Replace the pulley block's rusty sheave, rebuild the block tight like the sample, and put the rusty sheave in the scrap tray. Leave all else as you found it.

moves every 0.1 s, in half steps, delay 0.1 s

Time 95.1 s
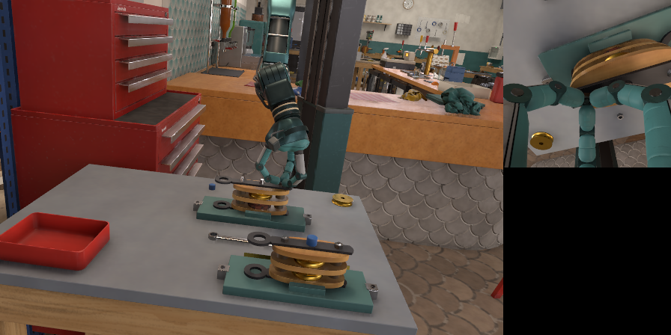C519 R526584469499600500425499566009t500487636i511506635m489506635e518533546

R498500500500388500500t500504498i495497497m505497497
R500502500500388498500
R500502500502388498500t500505497i494496496m506496496
R500502500502390500500i493496495
R500500500502402500500t500506497m507496495
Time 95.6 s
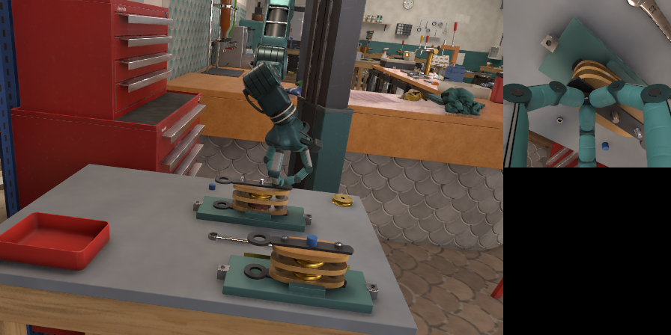C519 R526584469500600500402500481008t500487636i511506636m489506636e515522533

R500502500500416500500t500506496i492495494m508495494
R500502500500430500500t500507496i491495494m509495494
R500500500500458500500i490494493m509494493
R500500500500484500500t500508495m510494493
Ri489494492m510494492
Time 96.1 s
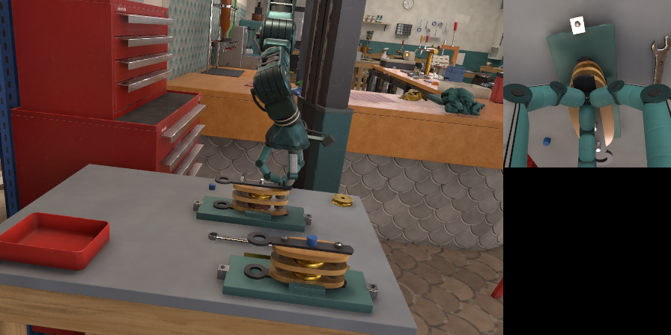C519 R526584469500600500430500429008t500488636i511506636m489506636e517504519

hold
Rt500505497i493496495m507496495
Rt500501499i498499499m502499499
R500500500500508500500t500499500i501500500m499500500
R500500500500538500500t500498500i501501500m499501500
R500500500500566500500t500497500i502501500m498501500
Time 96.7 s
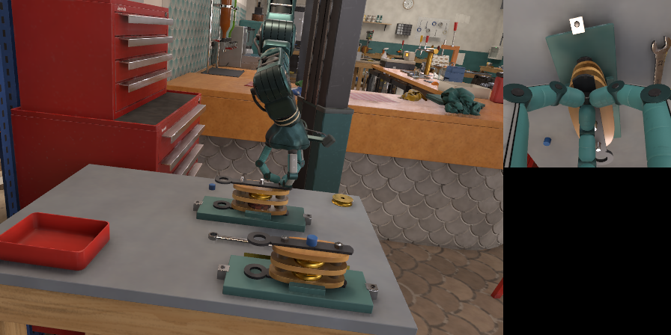C519 R526584469500600500427500432008t500487636i511506636m489506636e517505519

R498500502500584500500t500497500i503502500m497502500
R498500502500598500500t500497500i503502500m497502500
R500500502500610500500
R502500502500614500500
R500500502500614500500t500499501i501501501
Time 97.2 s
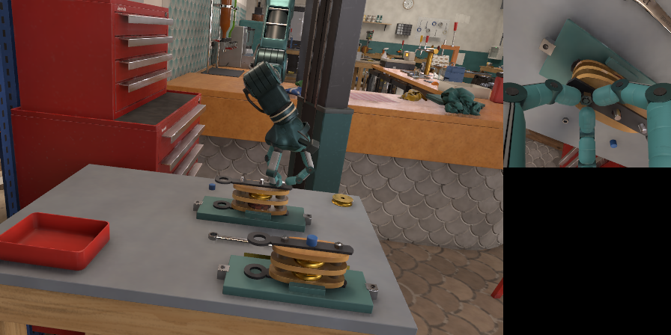C519 R525584469499600500401499511016t500483636i514508636m486508636e515524535

R500500502498614500500
R502500502498614500500
R502500502500614500500m499500501
R502498500498596498500
R502500498498554498500
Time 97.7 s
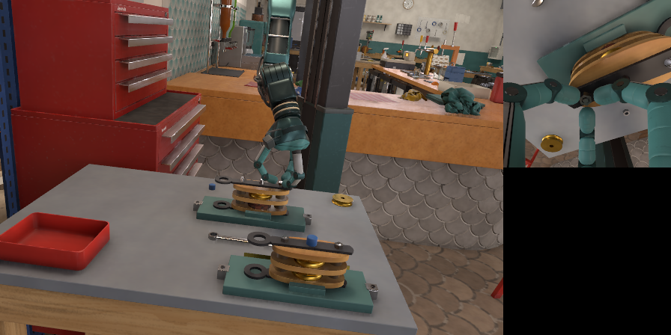C519 R525584469500600501459499591018t500482637i515509637m485509636e520535550

hold
hold
hold
R500500502500500502500t500505500i496498500m504498500
R500502502m505497500
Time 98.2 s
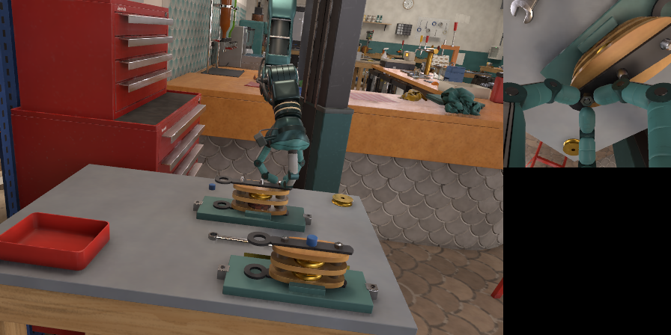C519 R526584469500600500473500596018t500482637i515509637m485509637e521536552

R500502500500494500500t500501499i499499499m501499499
R500500500500480500500t500506496i492495494m508495494
R498500500500444500500t500511492i485492488m514492488
R498500500502410500500t500513491i483490486m517490486
R498500500502392500500t500515489i481489483m519489483
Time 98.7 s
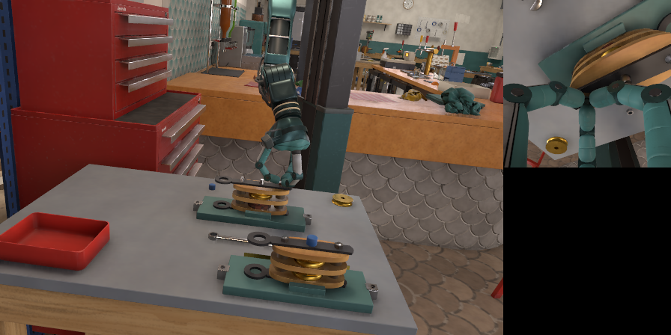C519 R526584469499600500439499580008t500488635i511506635m489506635e519534549

R500502500500388500500
R500502500500388498500t500513491i482490485m517490485
R500502500502388498500t500512492i484491487m516491487
R500502500502390500500t500510493i485492488m515492488
R500502500502392500500i487492489m513492489
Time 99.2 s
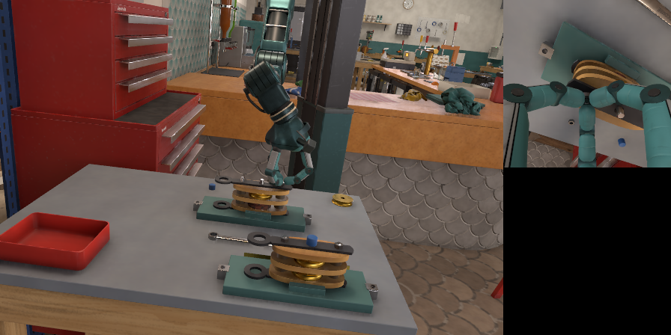C519 R526584469500600500400500500008t500488635i511506636m489506636e516525537

R500502500500402500500t500508494i488493490m512493490
R500502500500412500500t500508495i489494491m511494491
R500502500500430500500t500507495i490494492m510494492
R500502500502460500500t500507496
hold
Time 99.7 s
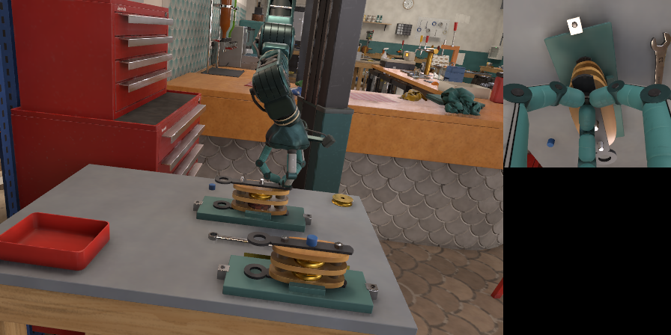C519 R526584469500600500429500430008t500488635i511506636m489506636e517507521

R500502500500498500500
hold
hold
R500500500t500504497i493496495m507496495
R500500500500506500500t500501499i498499499m502499499
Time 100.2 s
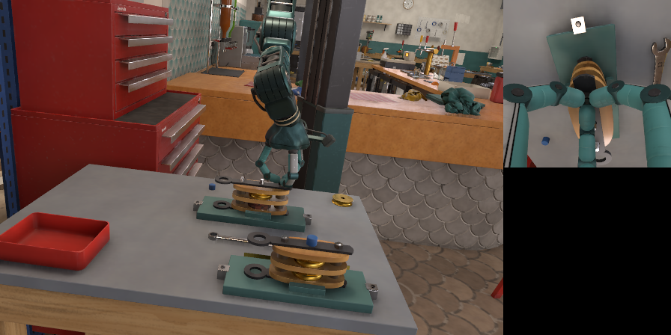C519 R526584469500600500431500428008t500488636i510506636m489506636e517504518

R500500500500536500500t500499500i501500500m499500500
R500500500500566500500t500498500i502501500m499501500
R498500502500586500500t500497500m498501500
R498500502500600500500t500497500i503502500m497502500
R500500502500610500500t500497500i503502500m497502500
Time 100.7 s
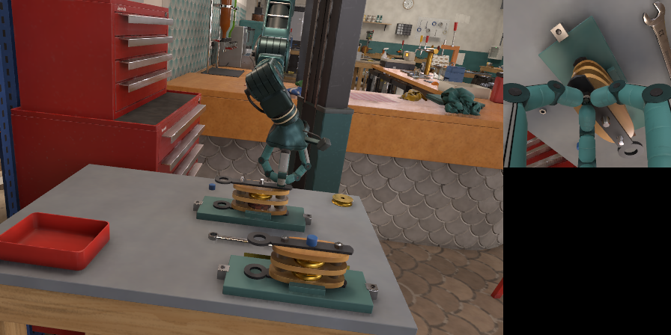C519 R525584469500600500404500470011t500485635i512507636m488507636e516516527

R502500502500614500500t500498501
R500500502498614500500i502501501
R500500502498614500500t500499501m499501501
R502500502500614500500
R502500500500614500500
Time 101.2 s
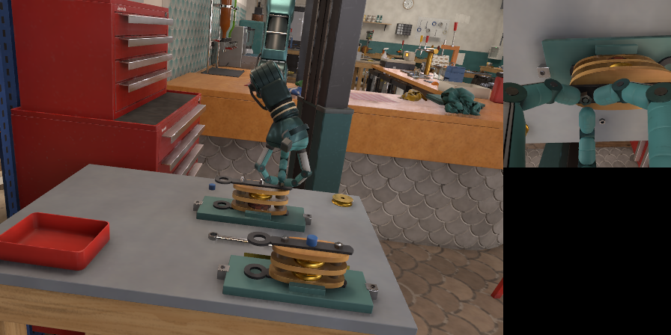C519 R525584469500600500426499568018t500483637i515509636m485509636e517532545

R502500498498596500500
R502500500498554500500
hold
R500500500500502500500
hold
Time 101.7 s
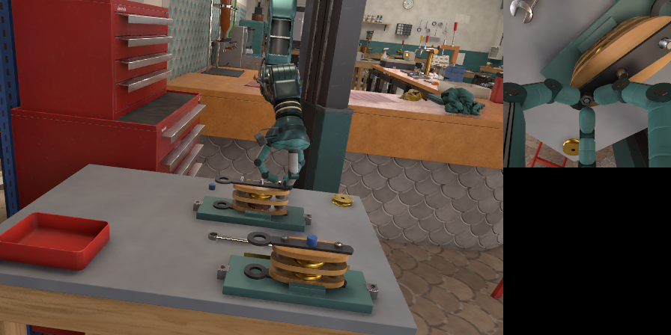C519 R526584469500600500473500596018t500482637i515509636m485509637e521536552

hold
R500500500500508500500t500505500i496498500m504498500
R500502500500512500500
R500502502500502500500t500502500i498499500m502499500
R500500502500482500500t500505496i492495494m508495494
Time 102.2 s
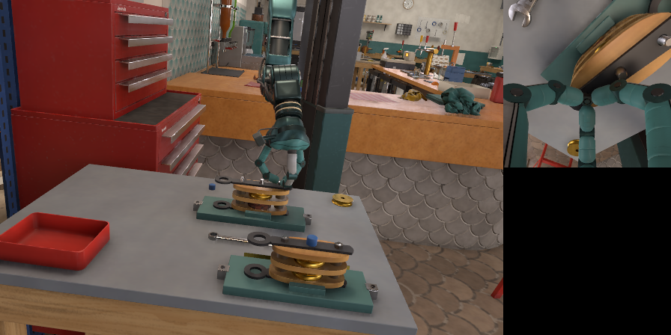C519 R526584469500600500478500597011t500487637i512507637m488507637e522536552

R500500502500444500500t500511492i485492488m515491488
R498500500502408500500t500512492m515491488
R498500500502390500500i485491488
R498502500500386500500i485491487
R498502500500384498500i485491488
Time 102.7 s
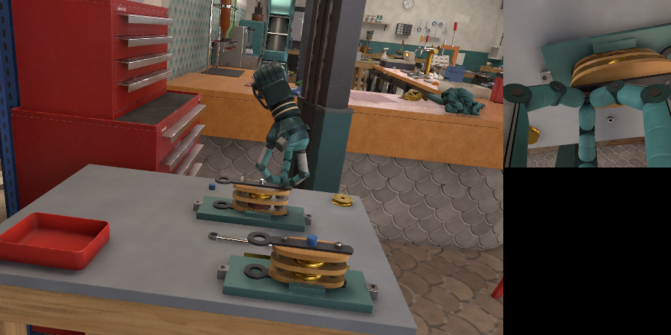C519 R526584469499600500421499561008t500488636i511506636m490506636e518533547

R500502500500384498500t500510493i487492489m512493490
R500502500500386500500t500509494i488493490m511494491
R500502500500388500500t500508495i489493491m510494492
R500502500502400500500i489494492
R500502500502412500500t500507495i490494492m509495493
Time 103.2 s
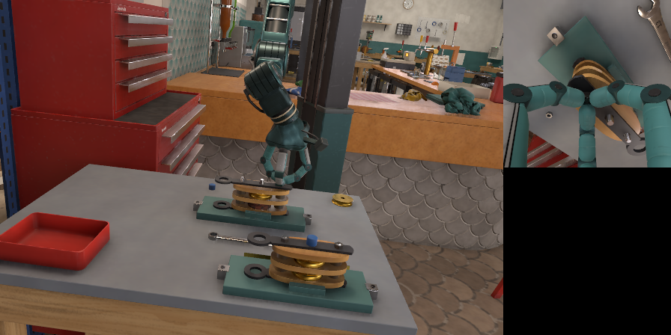C519 R526584469500600499407500463008t500488636i511506636m490506636e515519530

R500502500500426500500
R500502500500458500500
R500502500500486500500t500507496
hold
hold
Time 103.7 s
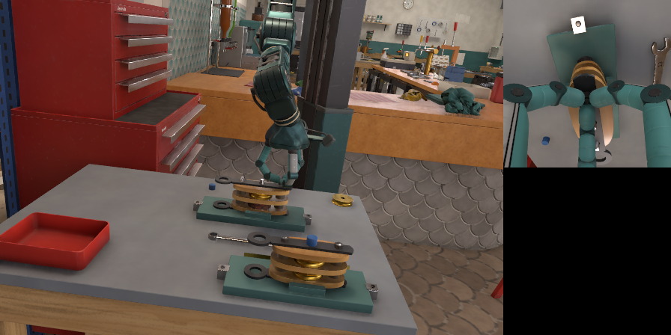C519 R526584469500600500431500428008t500488636i511506636m490506636e517504519

R500500500t500505497i493496495m506497496
R500500500500506502500t500501499i498499499m502499499
R500500500500536500500t500499500i501500500m499500500
R500500500500566500500t500498500i502501500m499501500
R500500500500586500500t500497500m498501500
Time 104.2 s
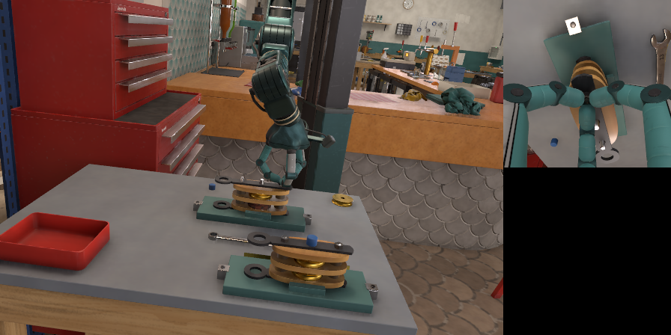C519 R526584469500600500415500447009t500487636i511506636m489506636e516512524

R500500500500602500500t500497500i503502500m497502500
R500500502498610500500t500497500i503502500m497502500
R500500504498614500500
R500500502500614498500
R500500502500614498500t500499501i501501501m499501501
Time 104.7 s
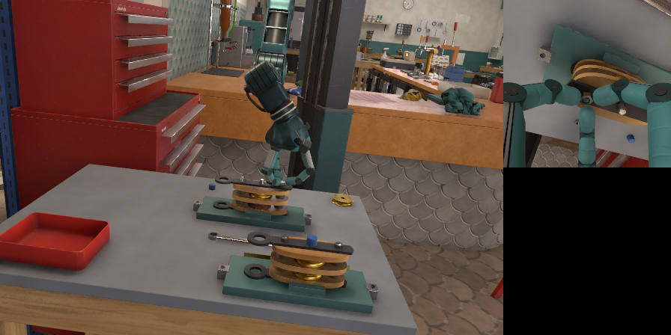C519 R525584469499600500405499532017t500483636i515508636m486508636e516527539

R500500502500614500500
R502500502500614502500
R502500498498596500500
R502500498498554500500
hold
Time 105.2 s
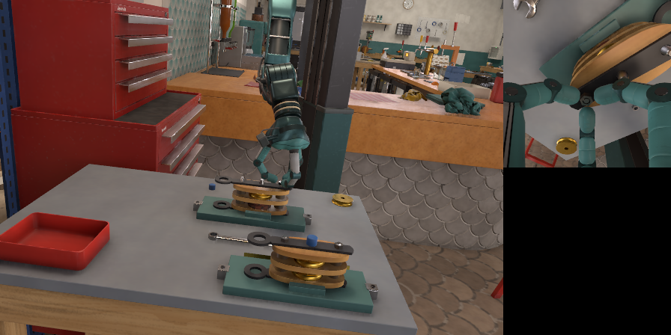C519 R526584469500600500472500596018t500482637i515509637m485509637e521536551

R500500500500502500500
hold
hold
R502500502500508500500t500505500i496498500m504498500
R502502502500512500500m505497500
